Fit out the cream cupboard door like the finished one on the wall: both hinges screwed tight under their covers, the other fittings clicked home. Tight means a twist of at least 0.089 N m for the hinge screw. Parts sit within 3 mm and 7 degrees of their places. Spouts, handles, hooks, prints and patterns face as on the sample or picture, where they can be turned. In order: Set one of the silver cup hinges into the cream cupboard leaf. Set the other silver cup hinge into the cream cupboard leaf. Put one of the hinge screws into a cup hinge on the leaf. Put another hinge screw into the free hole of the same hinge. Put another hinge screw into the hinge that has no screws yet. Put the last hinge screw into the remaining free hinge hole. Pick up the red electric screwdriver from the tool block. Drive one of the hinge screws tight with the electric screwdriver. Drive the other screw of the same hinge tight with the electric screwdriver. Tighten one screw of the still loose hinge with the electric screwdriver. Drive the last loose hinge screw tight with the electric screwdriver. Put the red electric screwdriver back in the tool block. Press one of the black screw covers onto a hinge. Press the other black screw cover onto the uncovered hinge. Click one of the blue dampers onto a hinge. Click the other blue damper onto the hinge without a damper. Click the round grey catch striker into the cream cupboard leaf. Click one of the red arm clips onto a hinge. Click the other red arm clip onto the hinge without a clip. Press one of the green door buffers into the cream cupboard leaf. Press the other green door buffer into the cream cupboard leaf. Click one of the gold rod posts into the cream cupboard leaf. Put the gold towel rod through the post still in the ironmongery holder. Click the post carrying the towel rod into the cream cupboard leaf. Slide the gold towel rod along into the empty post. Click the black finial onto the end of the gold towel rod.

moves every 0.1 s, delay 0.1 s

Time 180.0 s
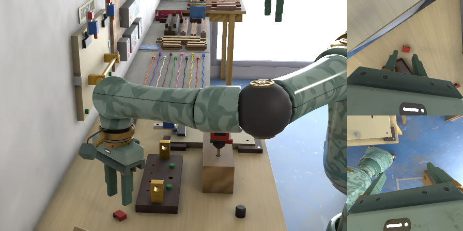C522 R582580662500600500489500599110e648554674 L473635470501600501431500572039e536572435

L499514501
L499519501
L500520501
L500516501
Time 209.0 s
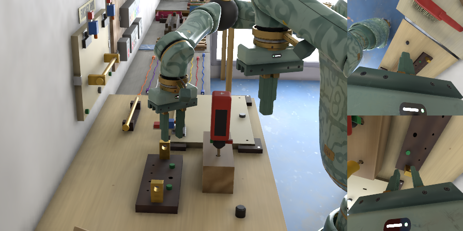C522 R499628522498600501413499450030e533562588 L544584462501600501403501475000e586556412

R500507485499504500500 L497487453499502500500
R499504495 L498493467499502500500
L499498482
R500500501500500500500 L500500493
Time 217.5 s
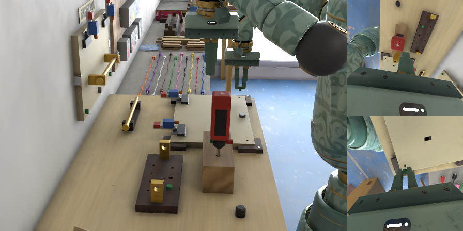C522 R555635639499600500400499506013e585564704 L521580509501600500400501506000e565553458

R500515500
R501512500
R501510500
R500509500
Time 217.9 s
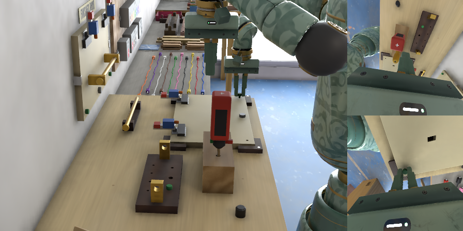C522 R555642639500600500400500507013e584567703 L521580509501600500400501506000e565553458

R500508500
R500512500
R500512500
R500513501
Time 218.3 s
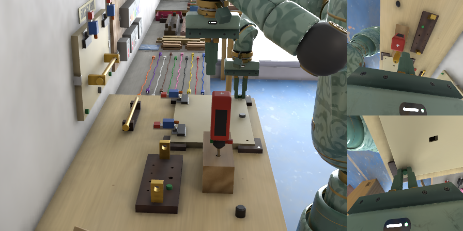C522 R555643639499600500400499506013e584568703 L521580509501600500400501507000e565553458

hold
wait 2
R500511500501500500500
R500508500
R500502500
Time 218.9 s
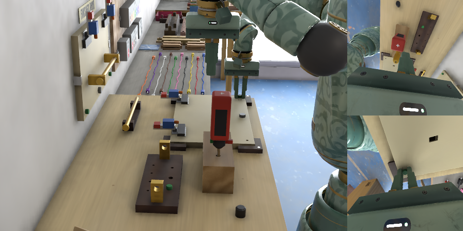C522 R555643639499600501400499506013e584568703 L521580509501600500400501506000e565553458

R500496500
R500489500
R501483500
R501483500
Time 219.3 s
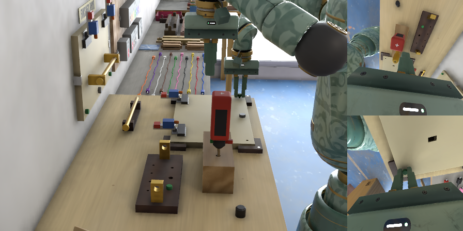C522 R555642639499600501400499506013e584567703 L520580509501600500400501506000e565553458

R500485500
R500489500
R501493500
R501497500
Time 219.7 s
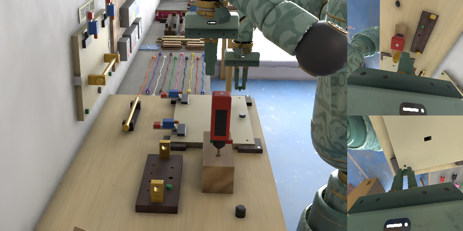C522 R555635639499600501400499507013e585564704 L521580509501600500400501506000e565553458

R500499500
hold
hold
hold
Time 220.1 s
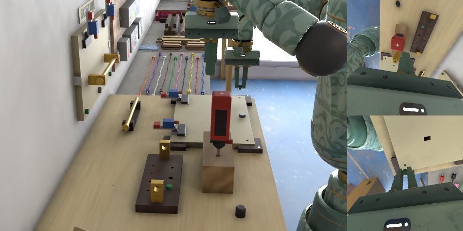C522 R555634639499600501400499507013e585563704 L521580509501600500400501506000e565553458

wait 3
R500500500
hold
hold
R501503500499500500500
R501507500
R500513501499500500500
R500517501498500500500
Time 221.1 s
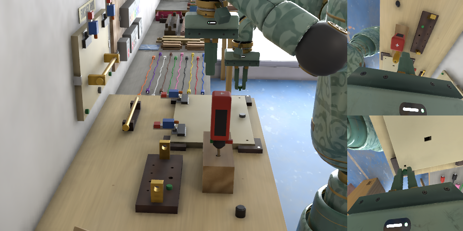C522 R555635639499600500400499506013e585565704 L521580509501600500400501506000e565553458

R501516500
R501513500
R500511500
R500510500
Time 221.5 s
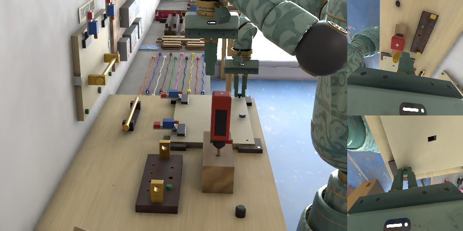C522 R555642639499600498400500506013e585568704 L521580509501600500400501506000e565553458

R500512500
R500515500
R500517500
hold
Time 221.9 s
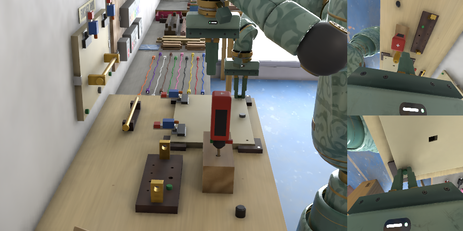C522 R555643639499600499400499506013e585569704 L521580509501600500400501507000e565553459

R500518500
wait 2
R500516500
R500513500
R500507500
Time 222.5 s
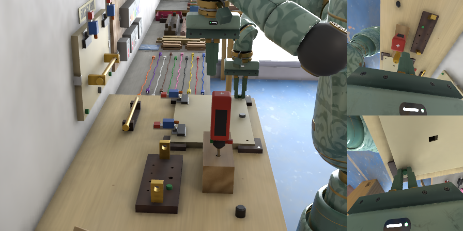C522 R555643639499600500400499506013e584569704 L521580509501600500400501506000e565553458

R500501500
R500493500
R500487500
R500483500
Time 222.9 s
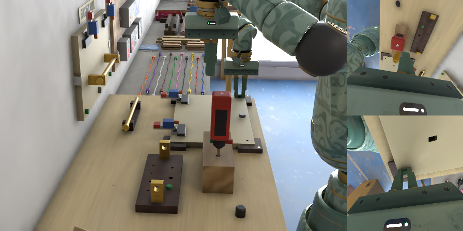C522 R555642639500600499400500506013e585569704 L520580509501600500400501506000e565553458

R501484500
R501489500
R500494500
R500497500
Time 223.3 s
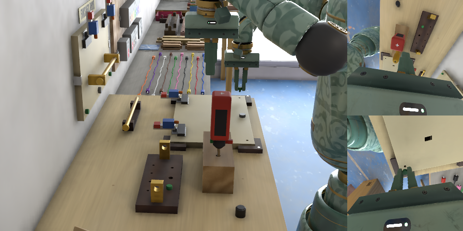C522 R555636640499600498400499506013e586565705 L521580509501600500400501506000e565553458

hold
hold
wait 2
R500502500
R501506500
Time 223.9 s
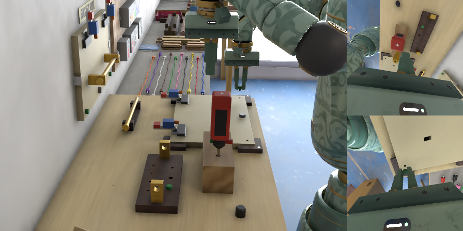C522 R555635640499600498400499506013e586565705 L521580509501600500400501506000e565553458

R501511499
R500516499
R500517500
R501515500
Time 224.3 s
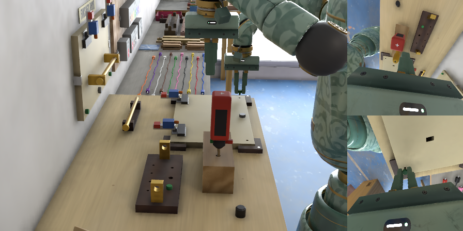C522 R555640639499600498400500506013e585567704 L521580509501600500400501506000e565553458

R501512500
R501511500
R501514500
R501518500
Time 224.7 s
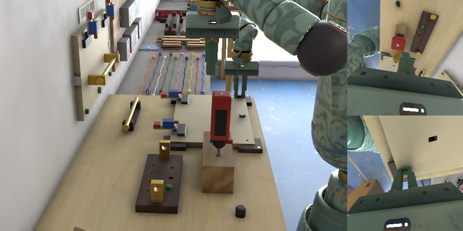C522 R555643639499600499400499506013e585569704 L521580509501600500400501507000e565553458

R501521500
R501524500
R501525500
R498501501500500500500
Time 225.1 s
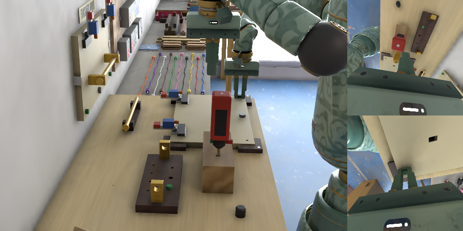C522 R555643639499600500400499506013e584569703 L521580509501600500400501507000e565553458

hold
hold
L501499500
hold
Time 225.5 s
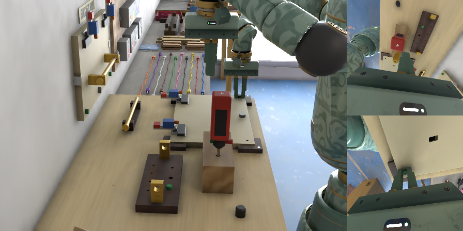C522 R555643639500600500400500506013e584569703 L521580509501600500400501506000e565553458

R500500500500500500500
hold
hold
hold
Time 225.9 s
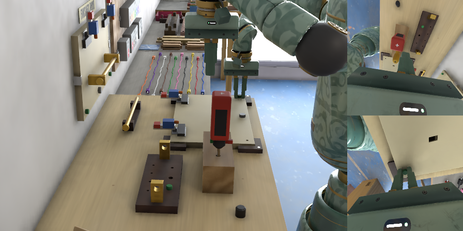C522 R555643639500600500400500506013e584569703 L521580509501600500400501506000e565553458

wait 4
R500500500500500500513
hold
hold
hold
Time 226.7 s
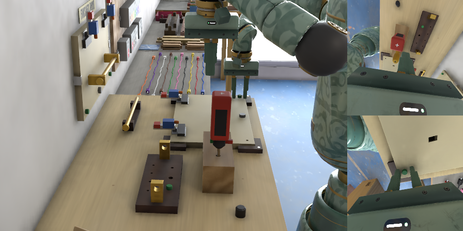C522 R555643639500600500400500506026e584569703 L521580509501600500400501506000e565553458

R501499500
R500496500
R499493501500500501500
R499491500
R500491499
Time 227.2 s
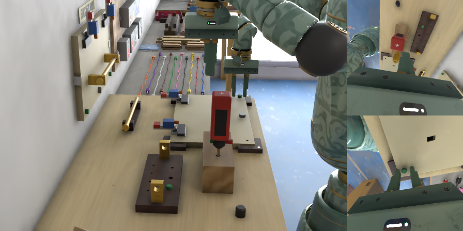C522 R554641640499600500400499506026e585568704 L521580509501600500400501506000e565553458

R500494500
hold
hold
R501500500500500500474
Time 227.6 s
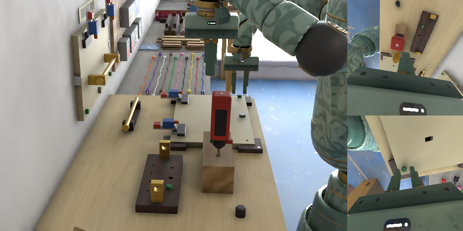C522 R554639639499600500400499506026e585567704 L521580509501600500400501506000e565553458

hold
hold
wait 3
R500501500
R500503500
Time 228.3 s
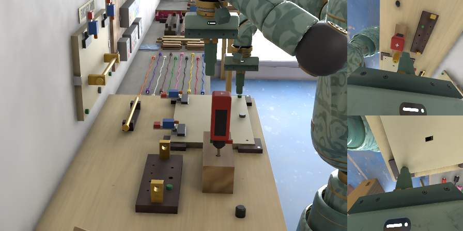C522 R554639639499600500400499506000e585567704 L521580509501600500400501506000e565553458

R500505500
R501507500
R501508500
R501511500
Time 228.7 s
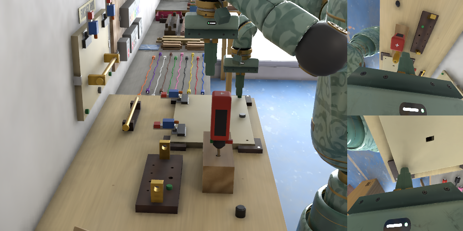C522 R554640639499600500400499506000e585568704 L521580509501600500400501506000e565553458

R501514500
R501517500
R501518500
R501519500499500499500
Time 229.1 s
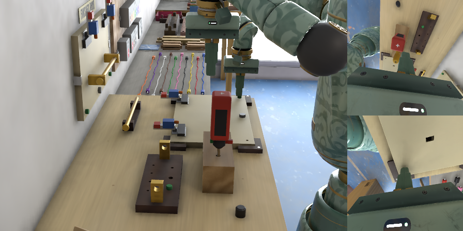C522 R554641639498600500400498506000e585568704 L521580509501600500400501507000e565553458

hold
hold
R501517500
R501514500
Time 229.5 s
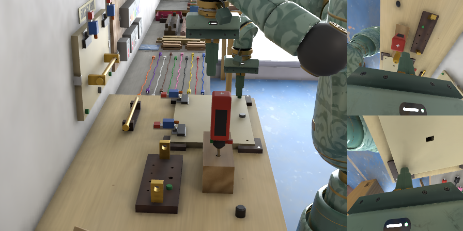C522 R554641639498600500400498506000e585568704 L521580509501600500400501507000e565553458

R501510500
R501505500
R501502499 L499499501
R501500499
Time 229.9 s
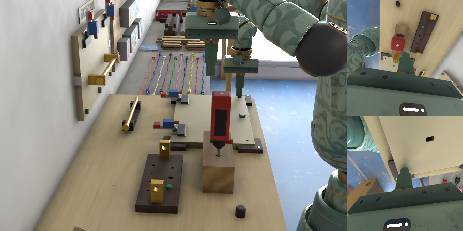C522 R554641639499600500400499506000e585568704 L521580509501600500400501506000e565553458

R501499499 L499502499
R501497499 L496506496500500500510
R500492500 L487514489500500500509
R500486501 L479524484500500500517
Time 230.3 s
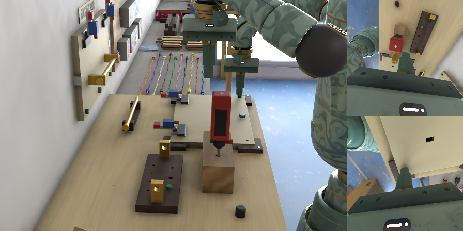C522 R554640639499600500400499506000e585568704 L519582508501600500400501506010e565554458

R499479504 L472534479
R498472509 L469541476500501501512
R496463517 L472548478
R493456526 L477553482500500501504
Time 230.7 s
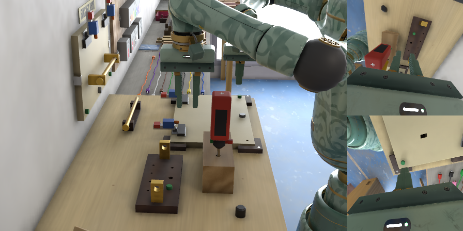C522 R554629642499600499400499506000e588564705 L506598499501600501400501507023e564560458

R491450533 L483556487
R490447537 L487556490
R489446539 L492548493
R489446539 L495537496
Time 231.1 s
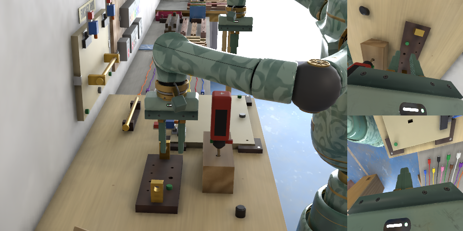C522 R550610655498600499400498506000e599556710 L500619494501600501400501507027e563570458

R490447538 L497521498
R491452535 L499509499
R493464528
R494477520e503486496
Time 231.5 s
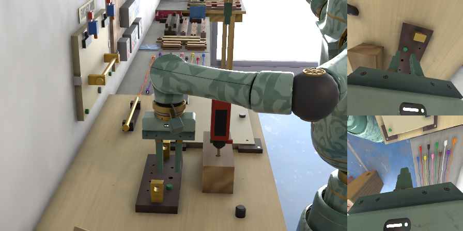C522 R545585673498600499400499507000e606548710 L498630492501600501400500507027e562574458

R496489512
L500500500
hold
hold
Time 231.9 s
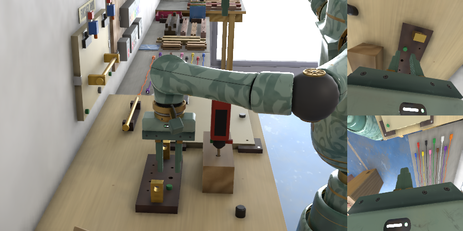C522 R543581677499600500400499507000e607545709 L498630492500600501400500507027e562574458

R500501500
hold
hold
L501502500
L501506500
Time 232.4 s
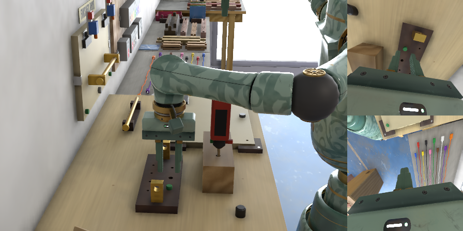C522 R543581677499600500400499507000e607545709 L498630492500600501400500507027e562574458

L500513500
L500519500500500499500
L501519500
L501517500
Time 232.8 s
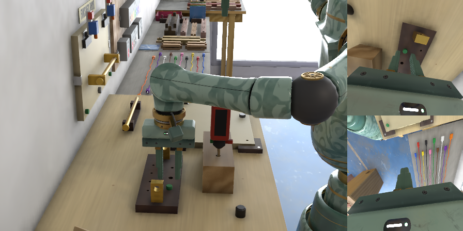C522 R543581677499600500400499507000e607545709 L498636492501600501400501507027e562576458

R501499500 L501511500
L500506499
hold
hold
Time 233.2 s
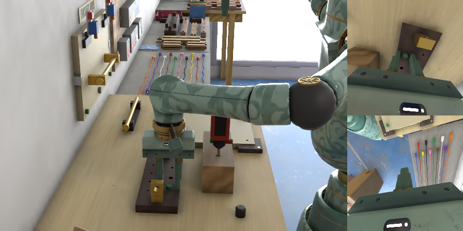C522 R543581677499600500400499507000e607545709 L498641492501600501400501507027e562578459

L501499500500500500483
hold
hold
hold
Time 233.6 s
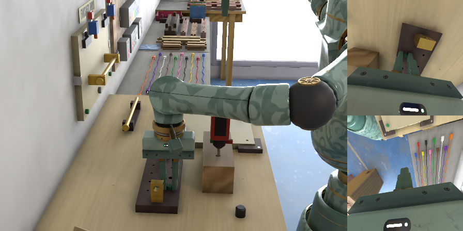C522 R543581677499600500400499507000e607545709 L498641492501600501400501507013e562578459

hold
L500500500500500501497
hold
L501500500500500500500
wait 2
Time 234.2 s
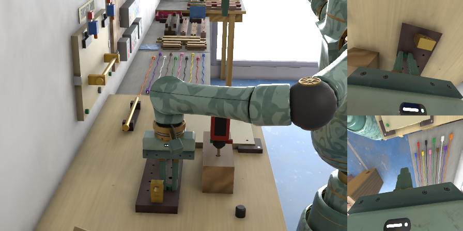C522 R543581677499600500400499507000e607545709 L498641492501600501400501507013e562578458

hold
L500498500
L500495500
L500489500
L500483501500501500500
L500476506500503500500
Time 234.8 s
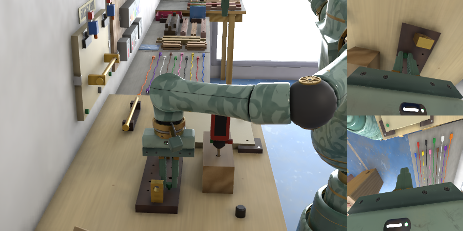C522 R543581677499600500400499507000e607545709 L498640492501600501400501507013e562578458

L499472514500507500500
L497469528500514500500
L495467541500520500500e480483518
L496468551500526500500
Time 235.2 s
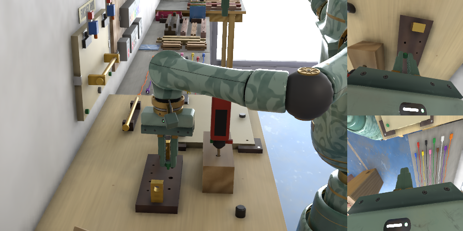C522 R543581677499600500400499507000e607545709 L497629497501600501401501515013e559573461

L499470556500530500500
L509477557500535500500
L521484556500540499500
L533491554501544499500
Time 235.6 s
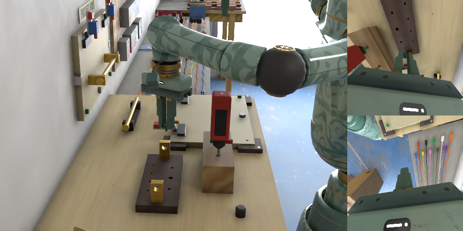C522 R543581677499600500400499507000e607545709 L497615522501600500420501560013e549566471

L540497552501547500500
L545502548501547500500
L548506543501546499500
L552514532501541499500
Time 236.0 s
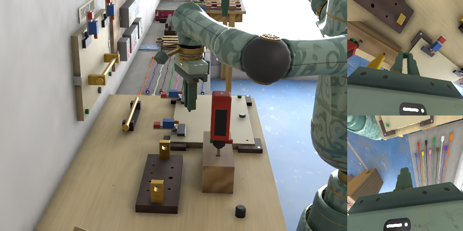C522 R543581677499600500400499507000e607545709 L511613543501600499469501595013e544563479

L555522520501536500500
L556528510501531500500
L554531505501527499500
L544529502501521499500
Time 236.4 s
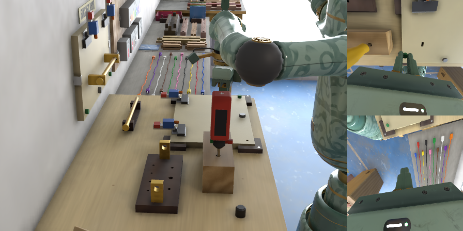C522 R543581677499600500400499507000e607545709 L537622555500600499533501594013e542567483

L532523501501515499500
L518514501500508499500
L507507500500503499500
L503503500
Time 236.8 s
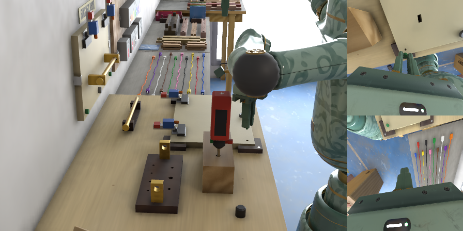C522 R543581677499600500400499507000e607545709 L551632556501600499555500584013e541572484

hold
hold
hold
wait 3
L500502500
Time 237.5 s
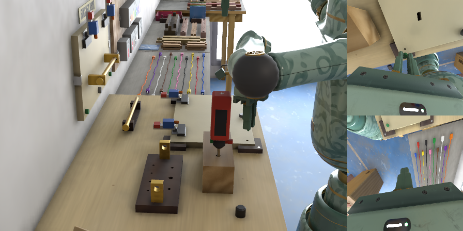C522 R543581677499600500400499507000e607545709 L552633556501600499556500583013e541573484

L500505500
L500511499
L500515499500500501500
L500514500
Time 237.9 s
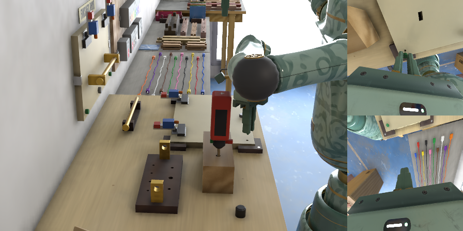C522 R543581677499600500400499507000e607545709 L551636556501600499556500583013e541574484

L500512500
L500510500
L500508500
L501505500
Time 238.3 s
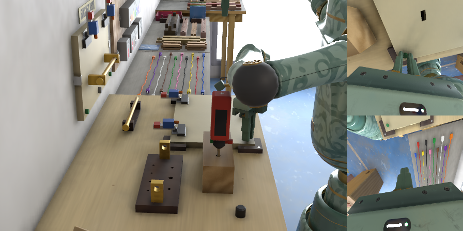C522 R543581677499600500400499507000e607545709 L551642556501600499555500583013e541578484

L500505500
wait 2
L500503500
L500502500
L500501500
L500499500500500500513
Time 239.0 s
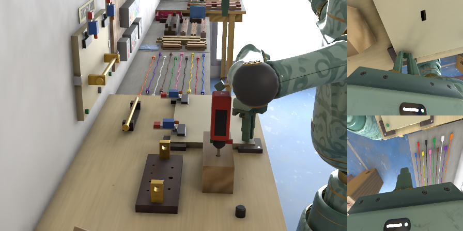C522 R543581677499600500400499507000e607545709 L551641556501600499555500583013e541578485

hold
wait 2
L501499500
L501496500
L501493500
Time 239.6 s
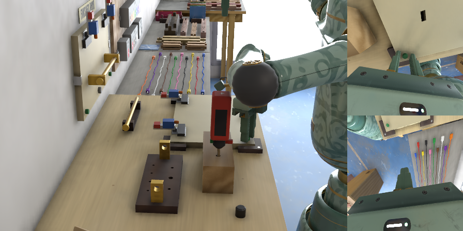C522 R543581677499600500400499507000e607545709 L551641556501600499555500583026e541578485

L500491500
L500492500
L500495499
hold
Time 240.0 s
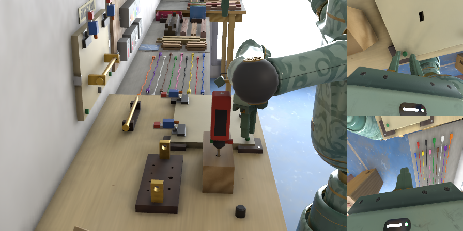C522 R543581677499600500400499507000e607545709 L551638556500600499556500583026e541576484

hold
L501500500500500500474
hold
hold
